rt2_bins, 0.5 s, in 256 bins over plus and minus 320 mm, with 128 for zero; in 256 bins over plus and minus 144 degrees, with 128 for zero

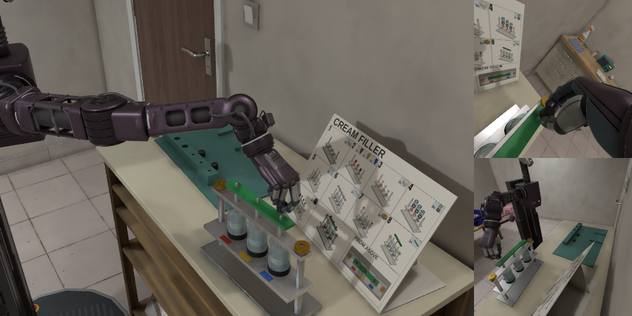R 557 -592 262, 0 0 -100, 48 -88 0, 15, tips 13 25 104, 20 53 105, 5 53 105, -9 35 47, -18 35 43. Base. Camera 204 -1329 862, 28 81 -52, 94 -34 -1

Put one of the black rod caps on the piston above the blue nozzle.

0 128 128 122 128 128 128 254 128 128 128 128 128 128 128 128 128 128 128 128 128 128 128 128 128 128
